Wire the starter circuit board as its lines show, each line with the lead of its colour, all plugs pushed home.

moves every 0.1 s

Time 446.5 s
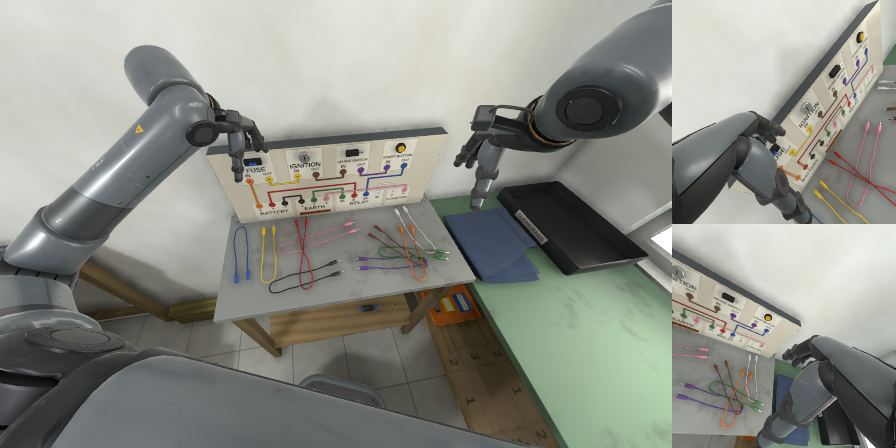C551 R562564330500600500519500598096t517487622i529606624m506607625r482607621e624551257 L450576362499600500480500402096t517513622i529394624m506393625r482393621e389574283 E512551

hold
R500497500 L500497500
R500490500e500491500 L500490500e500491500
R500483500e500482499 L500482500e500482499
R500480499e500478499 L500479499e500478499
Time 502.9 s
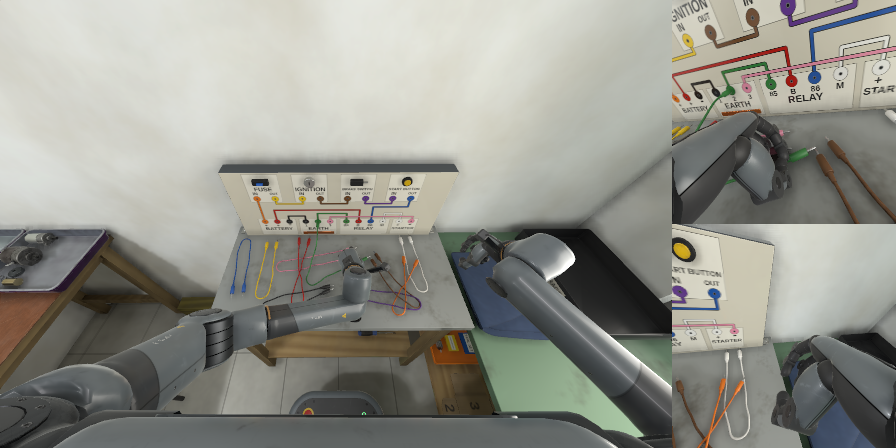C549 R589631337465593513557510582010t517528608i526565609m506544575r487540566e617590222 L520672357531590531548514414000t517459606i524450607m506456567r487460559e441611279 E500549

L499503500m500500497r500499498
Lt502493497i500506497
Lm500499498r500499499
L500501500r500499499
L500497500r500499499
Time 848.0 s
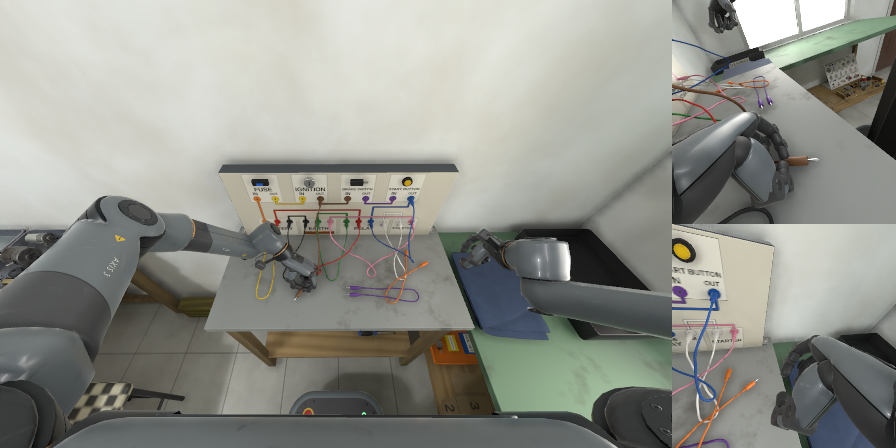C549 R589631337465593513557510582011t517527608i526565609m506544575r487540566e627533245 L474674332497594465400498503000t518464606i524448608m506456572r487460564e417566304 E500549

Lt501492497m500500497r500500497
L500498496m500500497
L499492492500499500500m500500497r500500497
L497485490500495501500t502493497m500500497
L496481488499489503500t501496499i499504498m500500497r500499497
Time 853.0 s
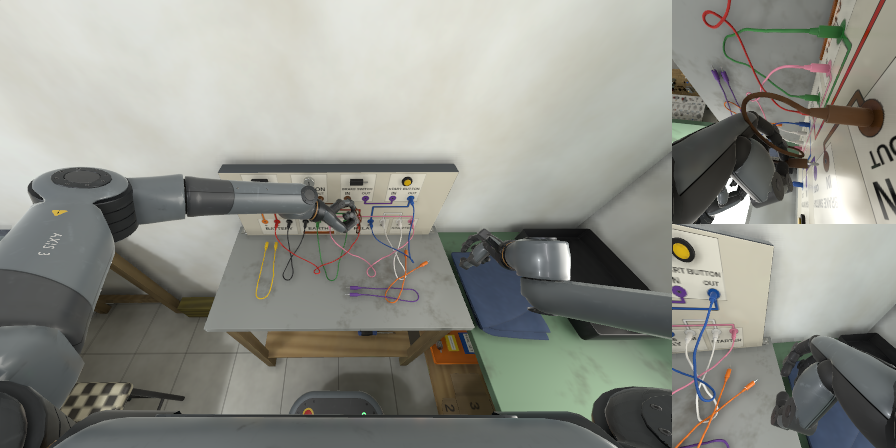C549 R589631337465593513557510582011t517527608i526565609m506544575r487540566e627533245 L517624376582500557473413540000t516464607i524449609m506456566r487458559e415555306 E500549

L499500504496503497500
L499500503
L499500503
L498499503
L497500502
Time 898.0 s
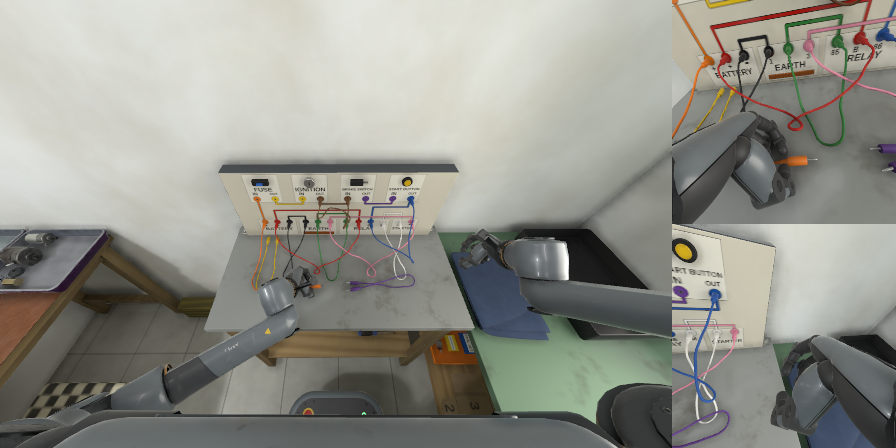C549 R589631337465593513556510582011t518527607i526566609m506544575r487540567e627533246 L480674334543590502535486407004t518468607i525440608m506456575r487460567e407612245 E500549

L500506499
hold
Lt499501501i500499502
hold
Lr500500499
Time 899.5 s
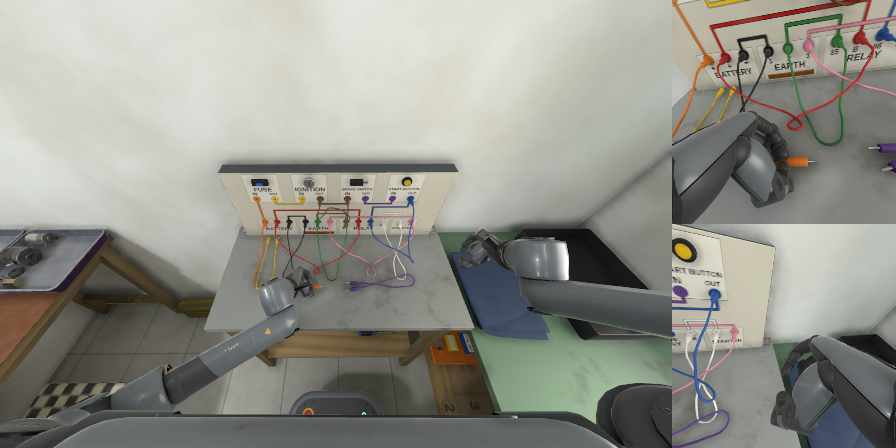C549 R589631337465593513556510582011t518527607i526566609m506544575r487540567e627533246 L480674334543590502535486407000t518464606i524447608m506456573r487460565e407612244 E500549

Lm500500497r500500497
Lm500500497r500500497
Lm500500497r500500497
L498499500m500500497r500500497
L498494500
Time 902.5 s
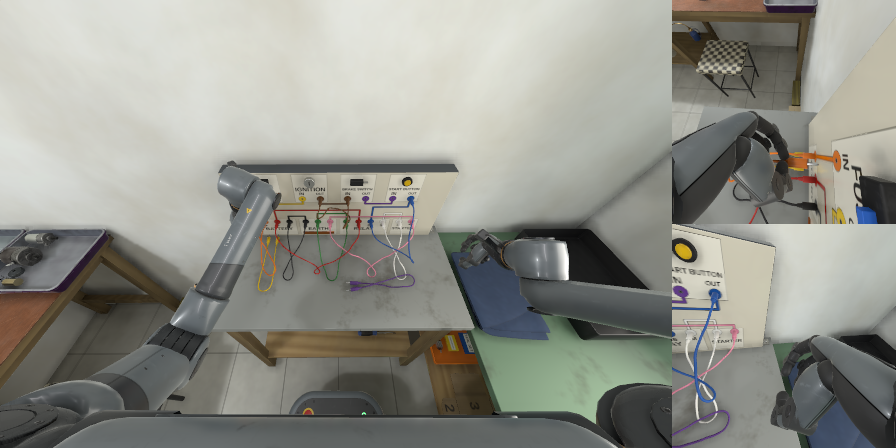C549 R589631337465593513556510582011t518527607i526566609m506544575r487540567e627533246 L437631372530577556574444537000t516463607i524448609m506456567r487458560e429612272 E500549

Lm500500498
L500500501
L500499506499497498500
L500498511497494496500e504493515
L500498510497494497500e503493514
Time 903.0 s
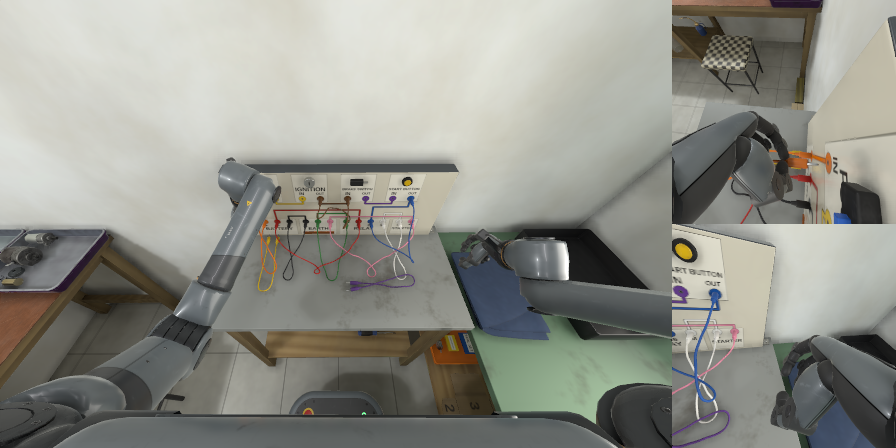C549 R589631337465593513556510582011t518527607i526566609m506544575r487540567e627533246 L437630375530577556570442543000t516463607i524448609m506456566r487458559e430611275 E500549

L500498508499496498500
L500499505
L499498503
L499498502
L499497502
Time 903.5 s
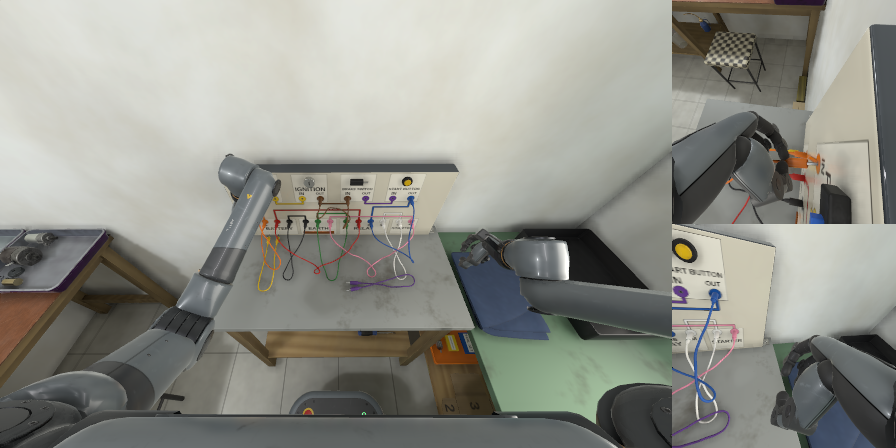C549 R589631337465593513556510582011t518527607i526566609m506544575r487540567e627533246 L437629377529577556568442545000t516463607i524448609m506456566r487458559e431609278 E500549

L498495501
L497494501501499500500
L497493501503499500500r500500499
L498493501503499500500t502495498m500499499
L498493503502499500500i500506497
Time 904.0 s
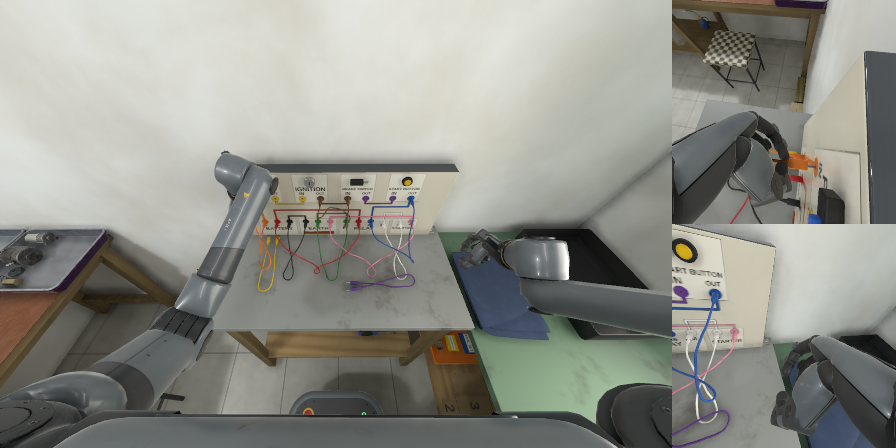C549 R589631337465593513556510582011t518527607i526566609m506544575r487540567e627533246 L436626378528576559567440544000t515463607i524447609m506455565r487458558e430609278 E500549

L498494504502499500500t503494497
L499496503t503493497i499507496
hold
Lt503492496i499508495r500500499
Lt503491496i499509495
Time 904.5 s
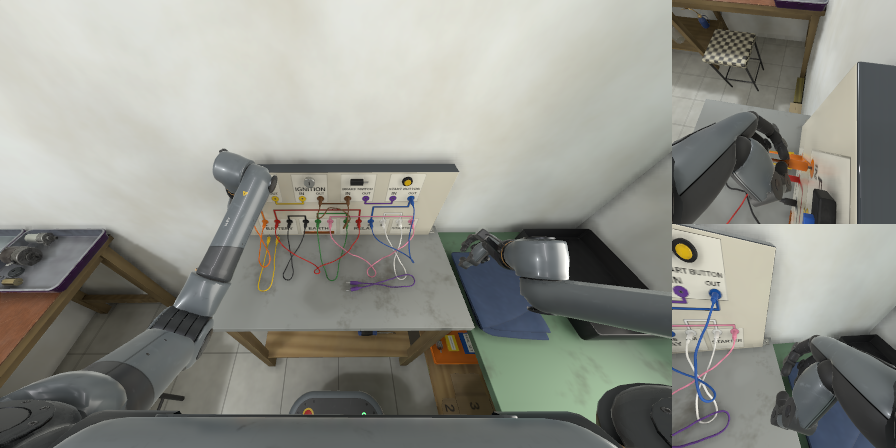C549 R589631337465593513556510582011t518527607i526566609m506544575r487540567e627533246 L435625378528575560567440544000t515463607i524447609m506455565r487458558e430609279 E500549

hold
L501499501
L502498504t504491495m500500499r500499499
L503498509
L503499514
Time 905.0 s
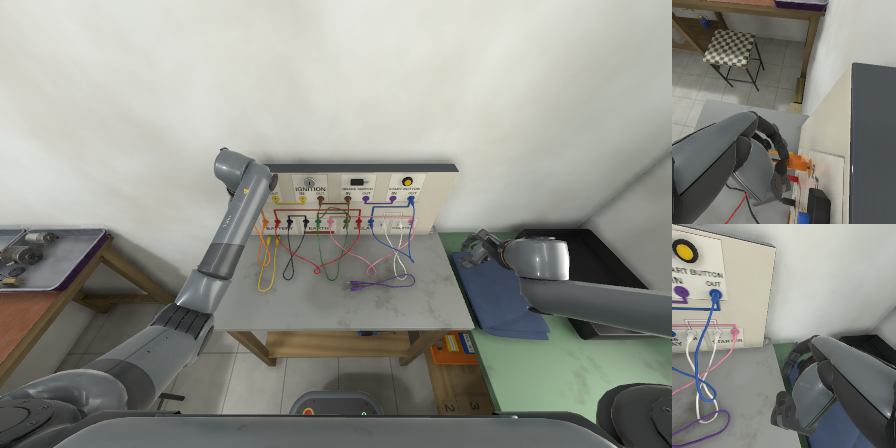C549 R589631337465593513556509582011t518527607i526566609m506544575r487540567e627533246 L435625380528575560567440545000t514462607i524447609m506455564r486457557e431608280 E500549

L503499518501501500500
L502499517
R501501502 L502499516
L502499514
hold
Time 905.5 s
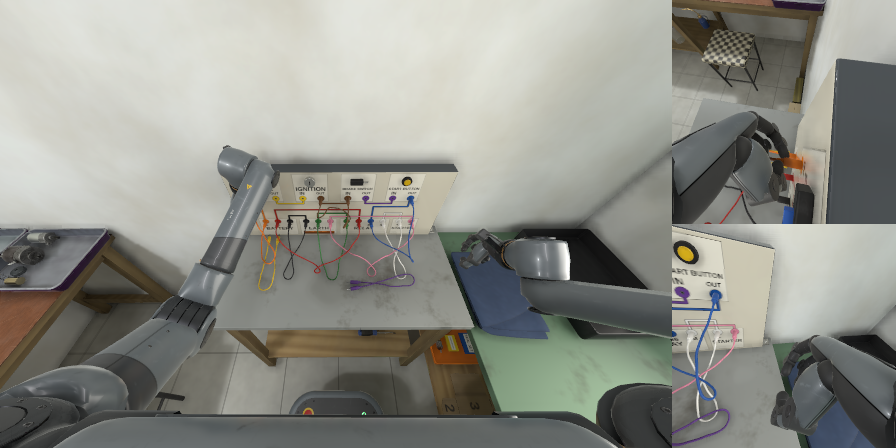C549 R589631337465593513556509582011t518527607i526566609m506544575r487540567e627533247 L435625384528575560567440544000t511459605i525445610m506455564r486457557e432606284 E500549

hold
L502499513
hold
R499503503 L502499512t507495499m500500499
R493505501499499500500 L502500507t506499500i499507495m500501502r500501502
R485508499499497501500 L502500502t504507502i500498498m500500506r500501505
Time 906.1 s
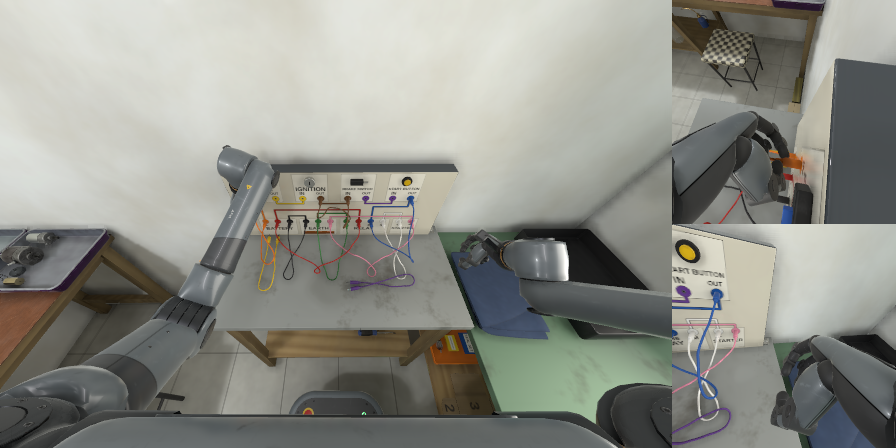C549 R587631337465593513556510582011t518527607i526566609m506544575r487540567e627533247 L435625383528575560567440544000t511459605i525445610m506455564r486457557e432607283 E500549

R476511496500494501500 L501500501t504512502i501491499m500502509r500502509
R468514491500493501500 L501500502t504514503i501490500m500501508
R463515487500492501500 Lt506512503i501491500m500500505r500501505
R457516486499491501500 L499501499t503504501i500497500m500499504
R455517486499491501500
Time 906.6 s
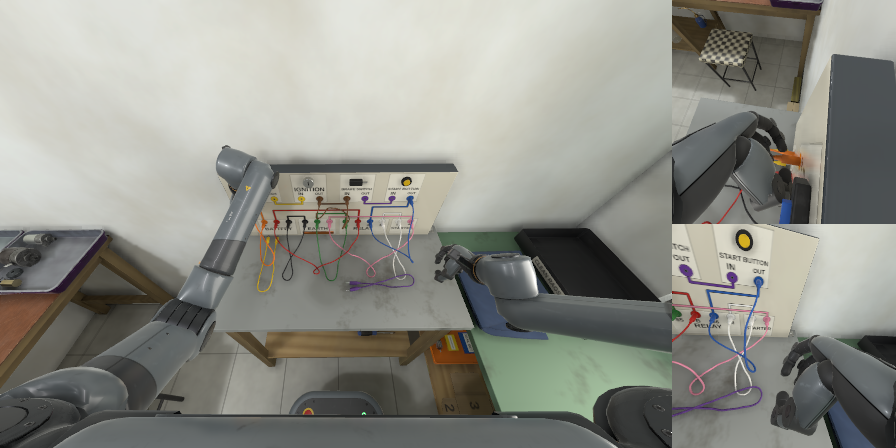C549 R569639330462592507544511589011t518527607i526566609m506544575r487540567e627540252 L435625382528575560567440543012t517474608i526434609m506456574r487460566e431607281 E500549

R455517487500490501500 L498500499i500501500
R455518490499490501500e495524525 L498497497
R455518494499490502500e492524529 L498493495
R454518499499490502500 L497488492500501500500m500500499
R455518502499491501500 L495484487500503501500
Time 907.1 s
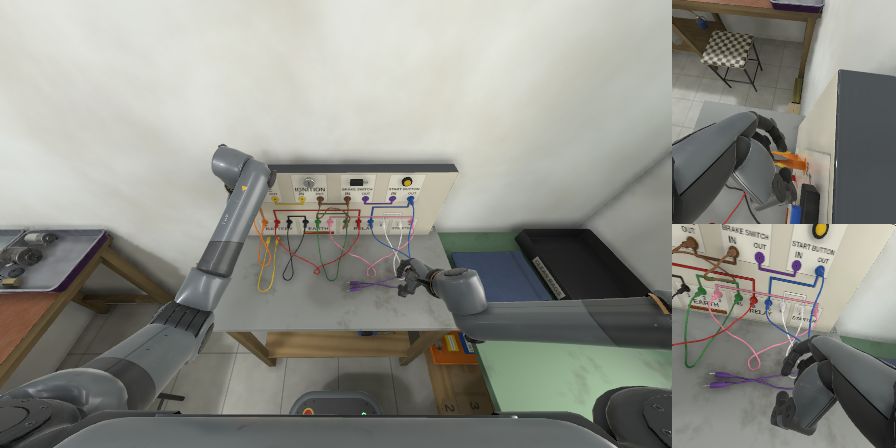C549 R544649325459591498526513596011t518527607i526566609m506544575r487540567e624554266 L434622380529575560567440543011t517473608i526434609m506456576r487460566e430608280 E500549

R455518505499491501500 L492486480499510504500e484503489
R457519506500491501500 L489490474499518506500
R464521506500492501500 L488496472499524508500
R474522505499495500500e482520519 L488503473499527510500
R486520504500498500500e487515512 L490508474499529510500
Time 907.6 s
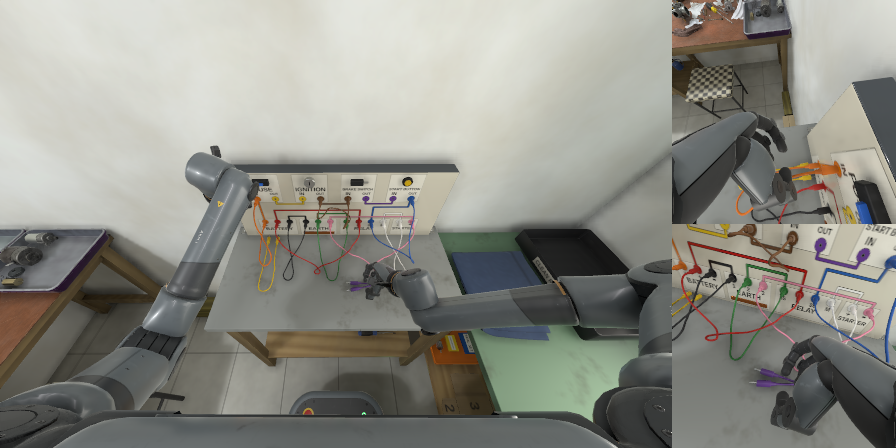C549 R523660328459591491511515598011t518527607i526566609m506544575r487540567e614569281 L429619366537580547585450517011t517473608i526434609m506456575r487460566e419610269 E500549

R496517503 L491510475500529510500
R500510501 L491510475501529510500
L491510474502529510500e470494460
R501499500500499500500 L490510474503529509500e471491458
R500499499 L490510476504528509500e475489458
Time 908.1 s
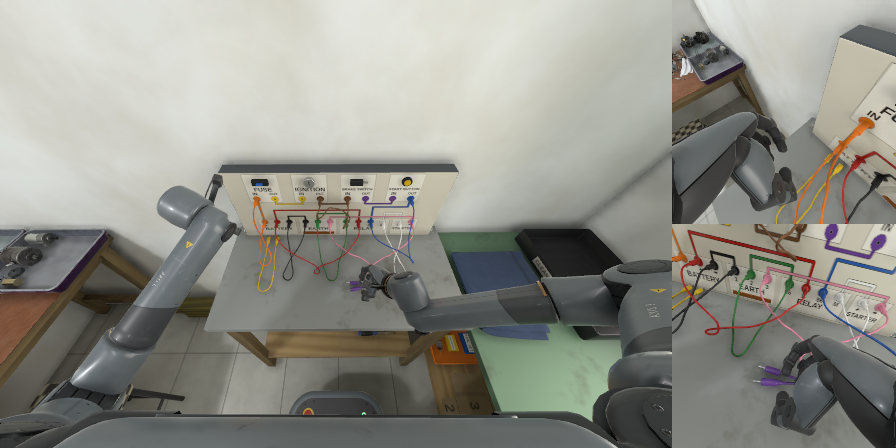C549 R522665329459591491510515598011t518527607i526566609m506544575r487540567e611572282 L424625351541587526588469465011t517473608i526434609m506456575r487460566e403608248 E500549

L490510476505528509500
L491511476505528509500
L492509478505525507500
L493507481504521506500
L495506487503515504500
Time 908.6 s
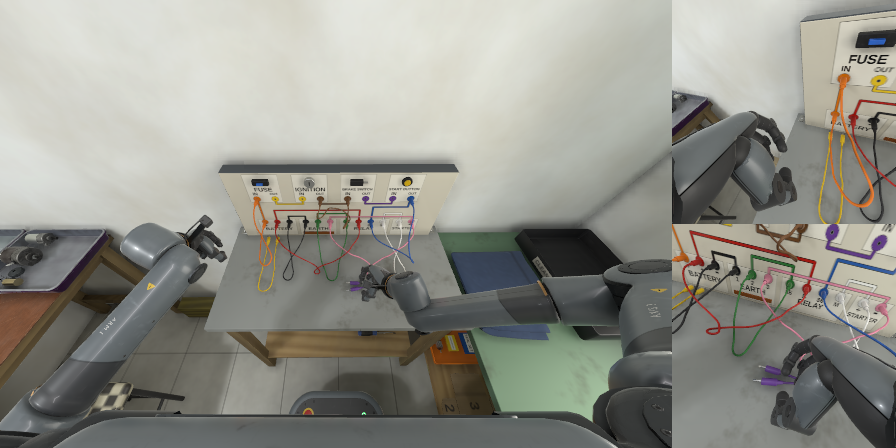C549 R522665329459591491510515598011t518527607i526566609m506544575r487540567e611572282 L420630338537592514564486425011t517473608i526434609m506456575r487460566e393601227 E500549

L497504491503511503500
L498502495
L499501499500502500500
hold
hold
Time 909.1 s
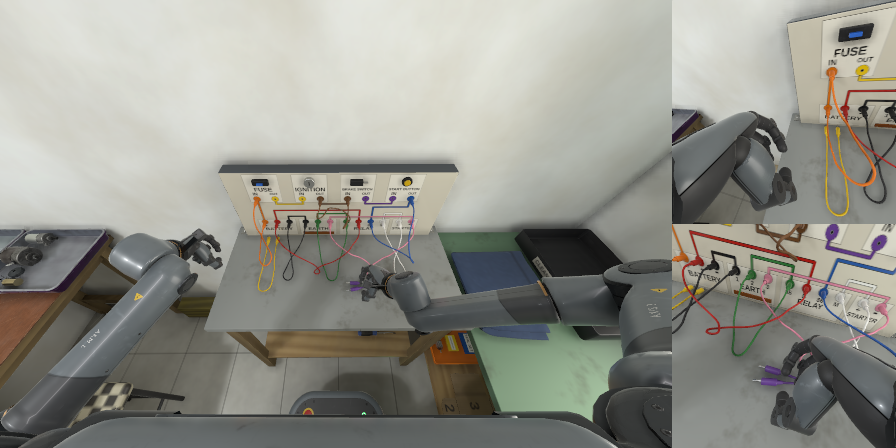C549 R522665328459591491510515598011t518527607i526566609m506544575r487540567e611572282 L419631336536592512556489418011t517473608i526434609m506456575r487460566e392598222 E500549

R499503502500501500500t500503500i500498500
R498507504t500501500i500499500
R498513505t500503499i500497499m500500498r500500499
R498518505t500503500i500497500m500499500r500500501
R498515503t500501500i500498500r500501500
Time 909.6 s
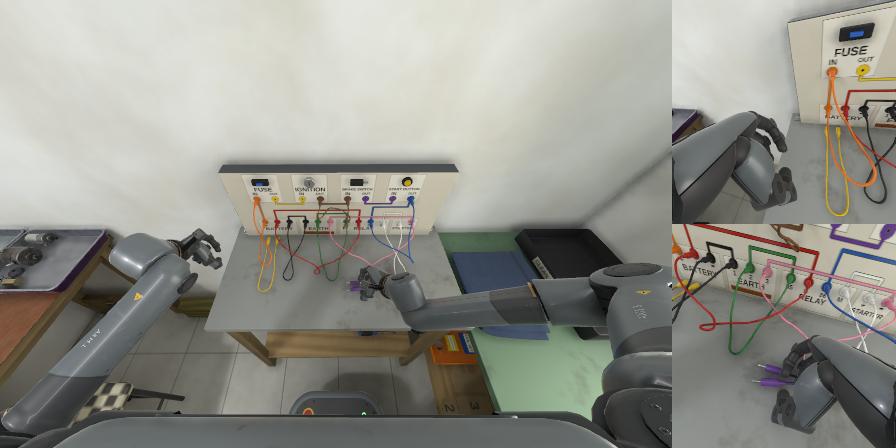C549 R521671330459591491511515598007t518530607i525563608m506544574r487540566e609576282 L419631336536593512556489418011t517473608i526434609m506456575r487460566e392598222 E500549

R499508501501501501500i500499501m500500501r500500501
R500505499t500499500i500500501
R500505499500500500500t500501499i500498500m500500499r500500499
Rt500505498i499496499m500500497r500500497 L500500500
Rt500506498i499496499
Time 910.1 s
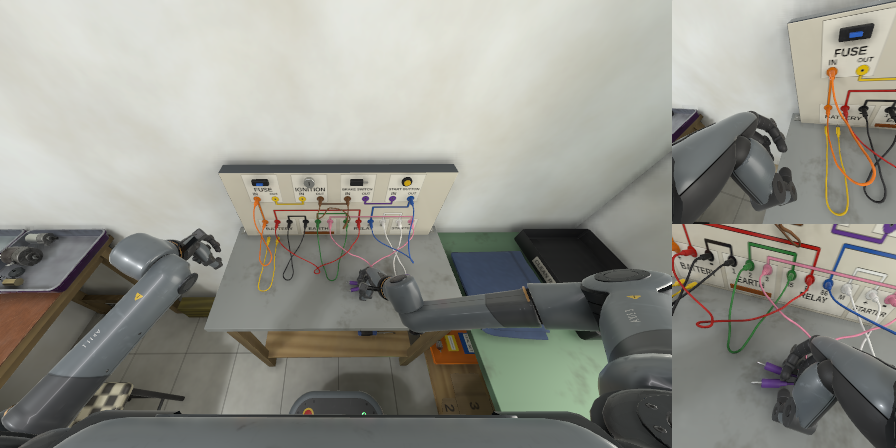C549 R521672332458591493511513598003t518532606i525558607m506544574r487540566e608579282 L419631336536592512556489418011t517473608i526434609m506456575r487460566e392598222 E500549

Rt499500501i500503502m500500501r500500501
Ri501506504r500500503
Rt500497502i501507504
Ri500506504
Ri500506503r500500501
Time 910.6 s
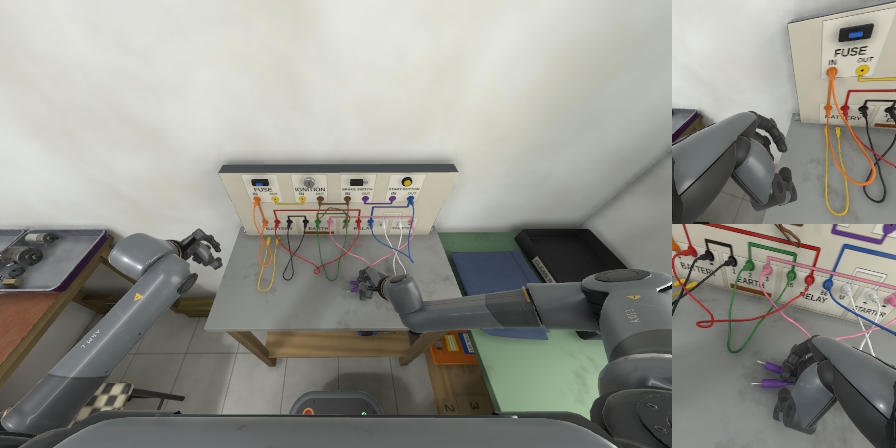C549 R521672332459591493511513598003t517532608i525560608m506544575r487540567e608579282 L419631336536592512556489418011t517473608i526434609m506456575r487460566e392598223 E500549

hold
Ri500505503
hold
hold
R500505499r500501500
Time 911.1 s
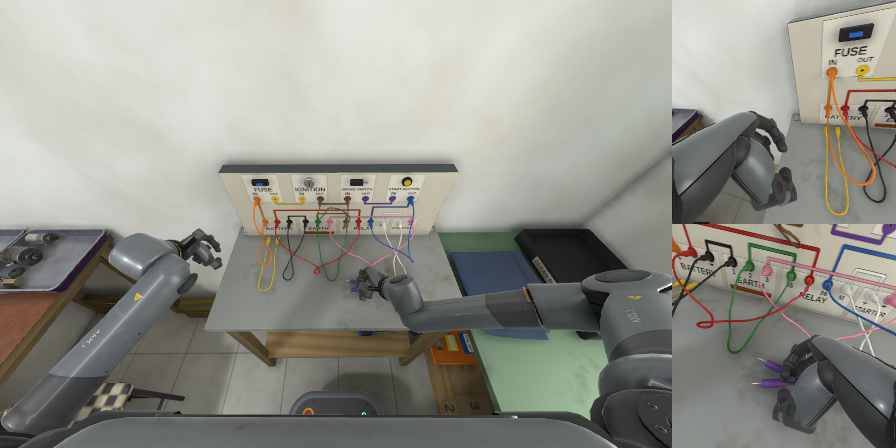C549 R521672332458591493511513598004t517531608i525561608m506544575r487540567e608579282 L419631336536592512556489418011t517473608i526434609m506456575r487460566e392598222 E500549

hold
hold
Rt500501500
R500504500t500505500i500497501
Ri500496501
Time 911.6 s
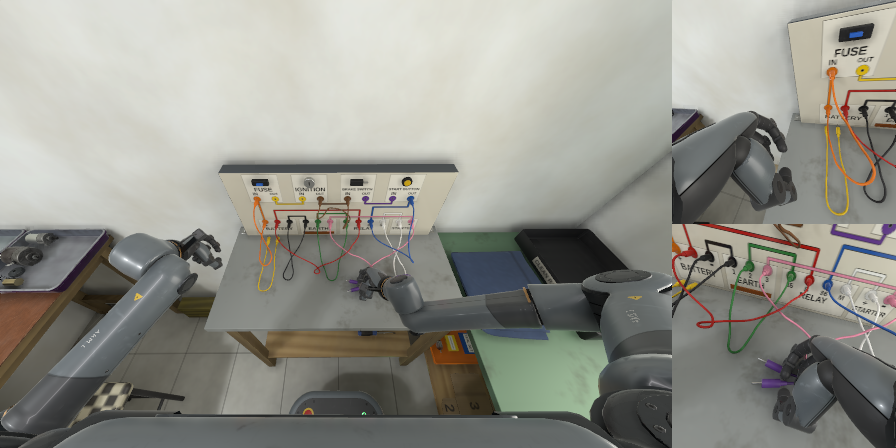C549 R521672332458591493511513598003t517533608i525561609m506544575r487541567e609579282 L419631336536592512556489418011t517473608i526434609m506456575r487460566e392598222 E500549

Rt500504500i500496501
Rt500503500i500496501
Rt500501499i500499500r500500499
Rt501506497i500495498m500500498r500500497
R500504499t502510494i500492495m500500497
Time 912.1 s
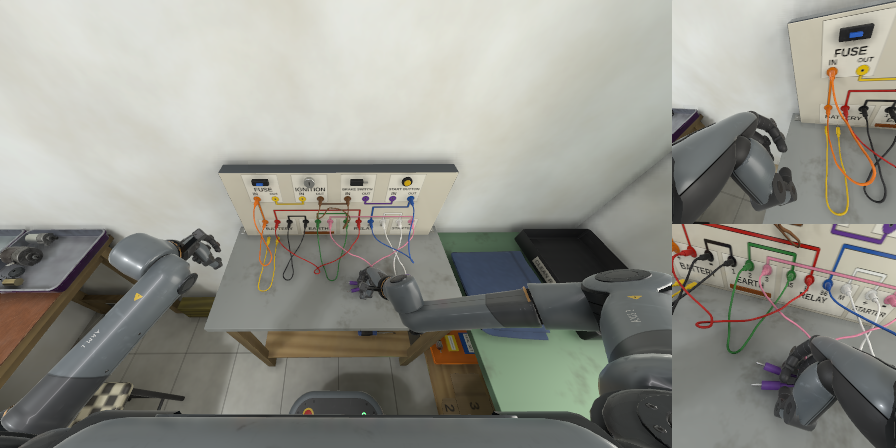C549 R521672332458591493511513598000t517536608i525555608m506544574r487540566e608578282 L419631336536592512556489418011t517473608i526434609m506456575r487460566e392598222 E500549

Rt502510495i499492496m500500497r500500497
Rm500500497r500500497
Rm500500497r500500497
Rm500500497r500500497
Rm500500497r500500497
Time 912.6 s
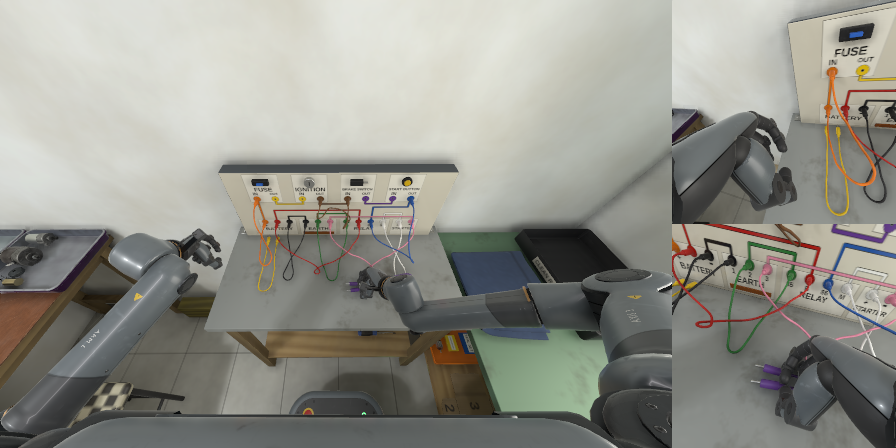C549 R521672332458591492511514598000t516536608i525554607m506544569r487540561e608578282 L419631336536592512556489418011t517473608i526434609m506456575r487460566e392598222 E500549

R500499498
R500494497t502510495m500500497r500501498
R500487497499501500500i500495498m500500497r500501498e503488504
R501481496498502500500m500500497
R502480496497505500500t502506498m500501498r500501499
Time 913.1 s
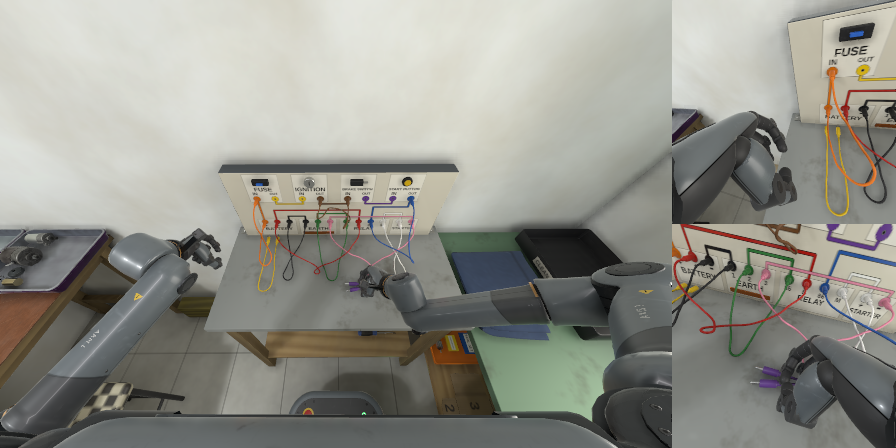C549 R521667330458590491513515598000t517541606i524551607m506544565r487541557e610574282 L419631336536592512556489418011t517473608i526434609m506456575r487460566e392598222 E500549

R502489498497504500500i500494497r500501499
Rm500501499r500501499
Rt502507497
R500500500t502506497
Rt501500499i500500499m500499503r500499503
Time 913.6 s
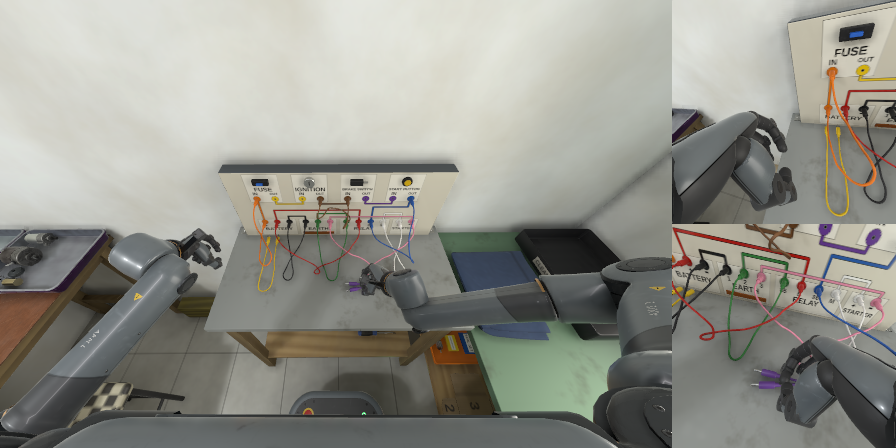C549 R521664329458590490516518597000t517542606i524551607m506545563r486542556e611572282 L419631336536593512556489418011t517473608i526434609m506456575r487460566e392598222 E500549

Rt501492501i501508501m500500506r500500506
Rt500488501i501513502m500498508r500500507
Rt500489501m500499508r500499506
Rm500500506r500499504
Rr500499503
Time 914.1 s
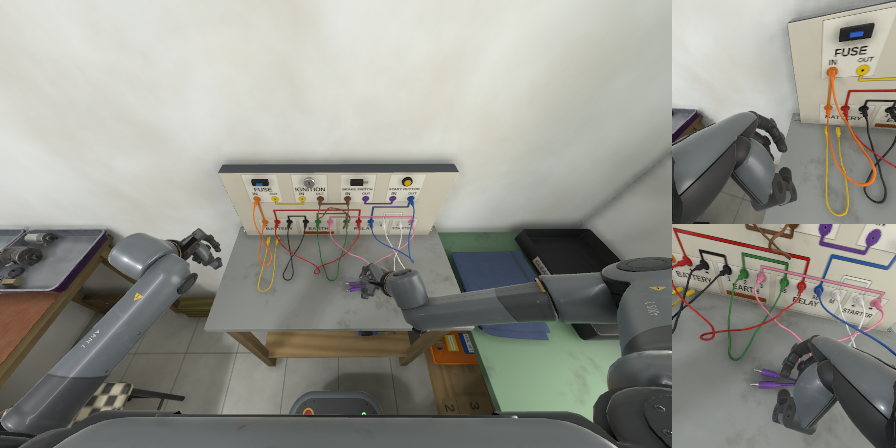C549 R521664329458590490516518597007t517529607i525563609m506543574r487541565e611572282 L419631336536593512556489418011t517473608i526434609m506456575r487460566e392598222 E500549

Rt500500501i500499500r500499502
Ri500499500
Rt500501500
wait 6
R499503501501498500500t500502500i500498500
R498507502502496500500t501501499i500497499
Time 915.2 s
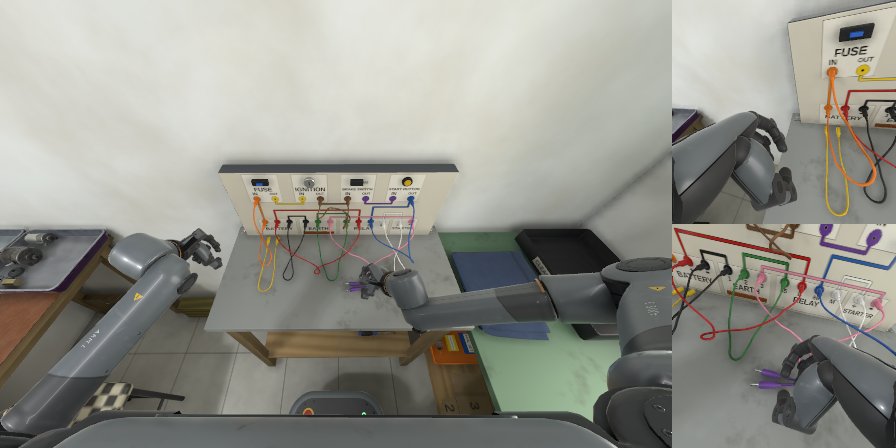C549 R521665329458590490515517597007t517530608i525563609m506544575r487540567e611572282 L419631336536592512556489418011t517473608i526434609m506456575r487460566e392598222 E500549

R497515502504493500500t500501500i500499500
R496520502505491500500t500501499i500498499
R497517501t500505499i499495498m500500497r500500498
R499510501501498500500t500501500i500501500m500499500r500501500
R500506500t500499501m500500501r500500501
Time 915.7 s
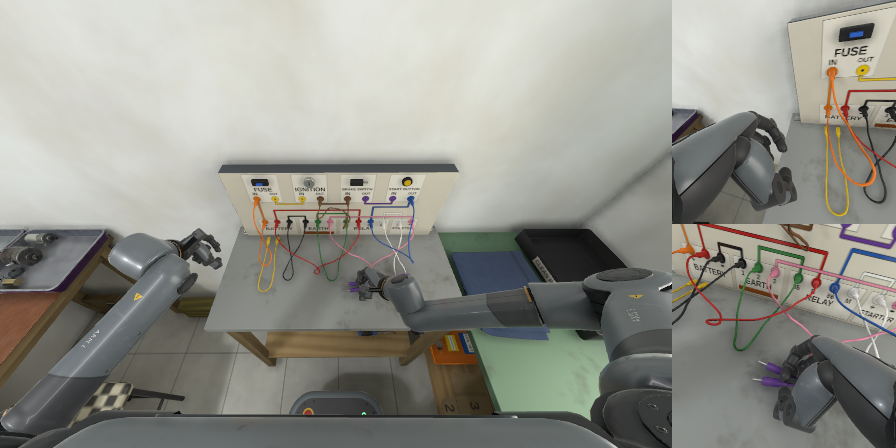C549 R520672331459591491505512599000t518534607i525557606m506544573r487540566e609578282 L419631336536593512556489418011t517473608i526434609m506456575r487460566e392598222 E500549

R500505498r500500501
Ri501506504
R500505499
Ri500505504
hold
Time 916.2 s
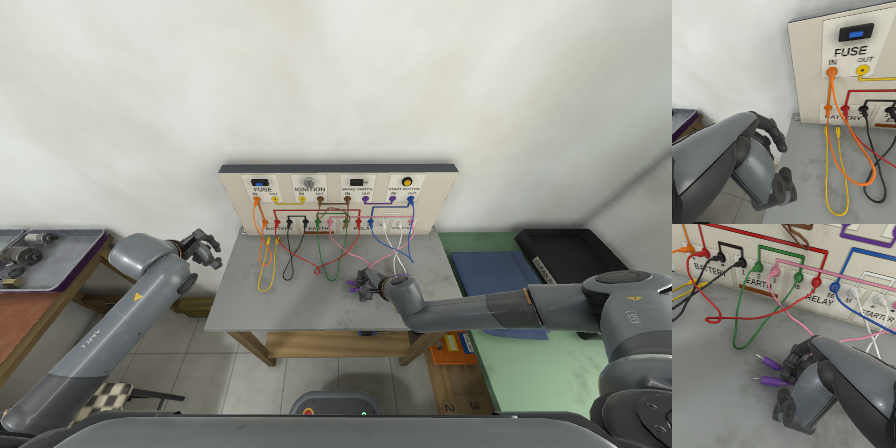C549 R520673331459591492505511599005t517531608i525561609m506544575r487540567e609579281 L419631336536592512556489418011t517473608i526434609m506456575r487460566e392598222 E500549

hold
hold
hold
R500504499t500505500i500497501
R500505499t500506500i500495500
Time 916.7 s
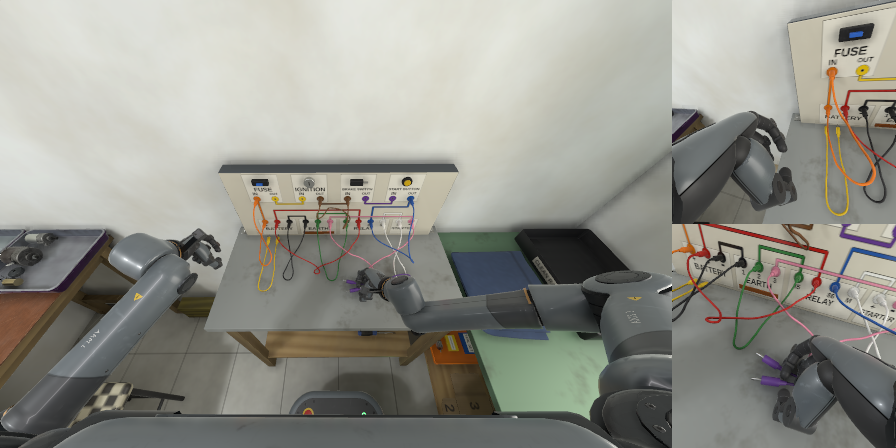C549 R520673331459591492505511599004t517532608i525561609m506544575r487540567e609579281 L419631336536592512556489418011t517473608i526434609m506456575r487460566e392598222 E500549

Ri500495500
Ri500495500
Rt500502500i500495500
Rt500502500i500495500
Rt500498500i500499499
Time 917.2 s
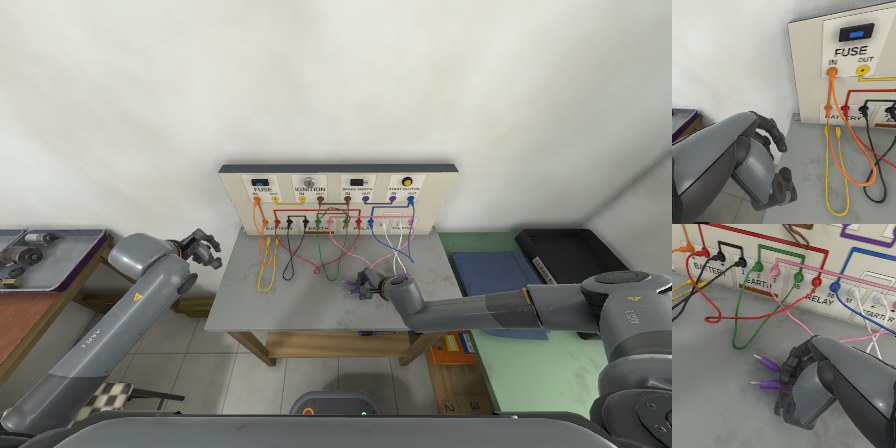C549 R520673331459591492505511599000t518537607i525555610m506544575r487540566e609579281 L419631336536592512556489418011t517473608i526434609m506456575r487460566e392598222 E500549

R500505498t500502499i500496498m500500499r500500499
Rt501506497i500493496m500500497r500500497
Rt501509496i499491495
Rm500500497r500500497
R501504498m500500497r500500497
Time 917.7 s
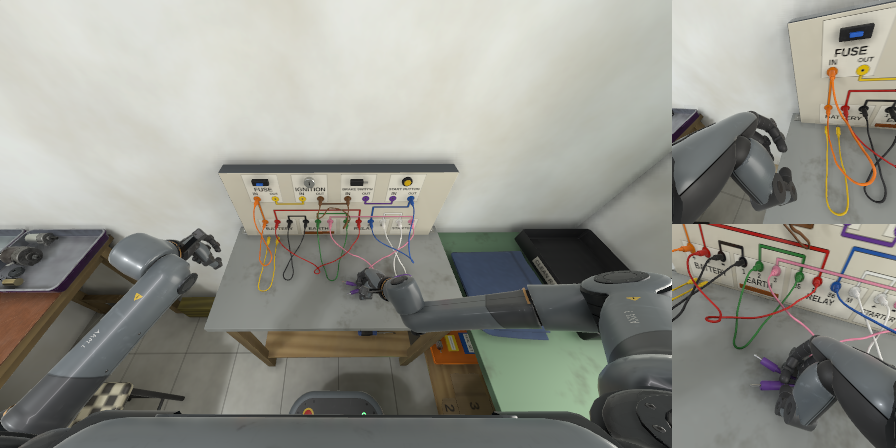C549 R520673331459591492505511599000t517537607i524553608m506544572r487540563e608579281 L419631336536592512556489418011t517473608i526434609m506456575r487460566e392598222 E500549

R502500498m500500497
R504497498m500500497r500500497
R507496499e504492500
R509497500m500500497r500501497
R506498500
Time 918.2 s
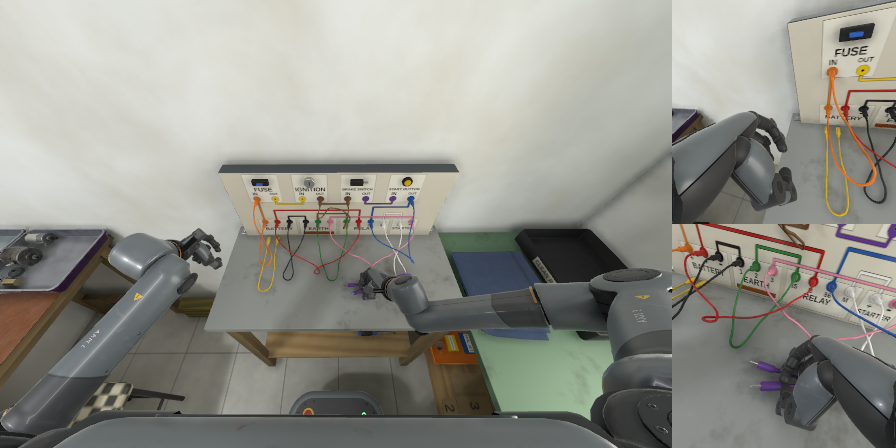C549 R523672330459591491505512599000t516538607i524553608m506544568r487540559e610577281 L419631336536592512556489418011t517473608i526434609m506456575r487460566e392598222 E500549

R502499500m500500497r500501498
Rt502506498i500494497m500500497r500501499
Rt502503499i500497499m500500499r500501500
Rm500500502r500500502
hold
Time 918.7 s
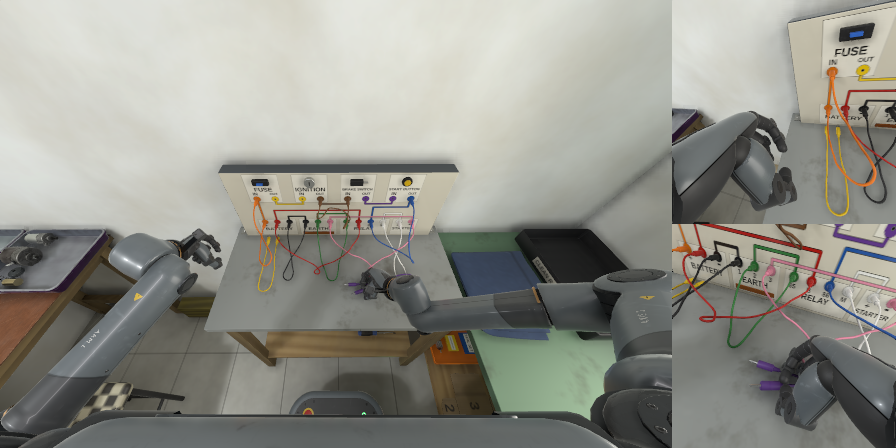C549 R523672330459591491505512599000t517537607i524553609m506544565r487542558e611576280 L419631336536592512556489418011t517473608i526434609m506456575r487460566e392598222 E500549

Rt501505498i499495497
R500497499r500500501
R500493498t501506498i499494497
R500487497499501500500t502507497
R501481496498503500500i499493496m500500499r500500499
